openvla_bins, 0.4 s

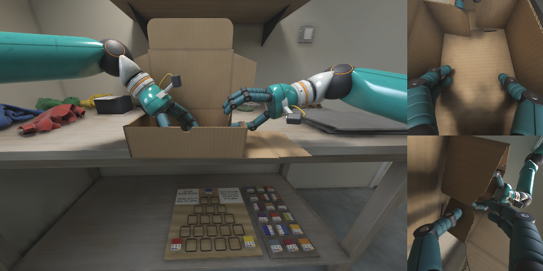R 75 -48 360, -93 29 24, -37 -63 -68, 47, tips 0 -33 145, 12 31 147, -12 31 147. L -40 -2 367, 65 70 29, -9 46 -89, 86, tips 0 52 146, 12 -51 147, -12 -51 147. Base. Camera 965, 0 -92 -39

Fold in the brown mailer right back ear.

97 117 152 103 149 145 94 128 128 128 128 128 128 128 128 128 128 128 128 128 128 128 174 128 128 128 128 128 128 128 128 128 128 128 128
